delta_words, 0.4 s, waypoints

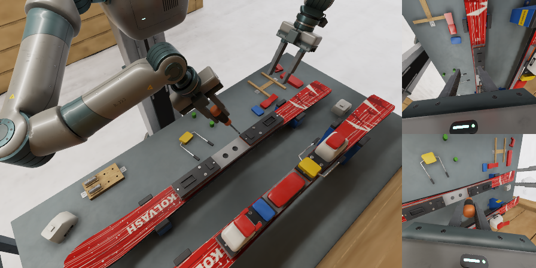R 36 522 441, 47 87 17, 82 -50 28, 29. L 253 548 639, -31 92 -24, 62 0 -79, 53. Base. Camera 801, -3 81 58, 100 4 0

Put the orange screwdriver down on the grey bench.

R right 29 down 27 away 50 tipaway 7 ccw 19 tipright 14 close 29 L left 103 up 43 near 81 tipnear 10 tipleft 13 B500500500
